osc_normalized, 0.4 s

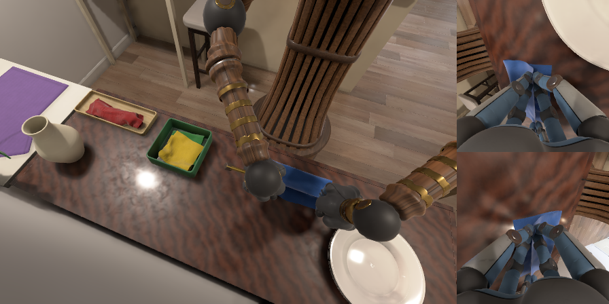R 736 -77 42, -40 6 -91, -64 69 33, 0, tips 0 -9 183, 13 1 181, 1 9 183, -13 -1 184. L 739 133 44, -40 -5 -91, 67 67 -33, 2, tips 0 11 182, 11 -1 184, 1 -11 184, -11 1 184. Base. Camera 1036 -112 745, -44 -15 -88, -35 93 2

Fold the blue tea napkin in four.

[0.061, -0.002, -0.062, 0.004, 0.019, -0.001, 1.00, 0.000, 0.000, 0.000, 0.000, 0.000, 0.000, 0.000, 0.000, 0.000, 0.000, 0.000, 0.000, 0.065, -0.004, -0.065, -0.001, 0.021, 0.002, 1.00, 0.000, 0.000, 0.000, 0.000, 0.000, 0.000, 0.000, 0.000, 0.000, 0.000, 0.000, 0.000, 0.000, 0.000, 0.000]
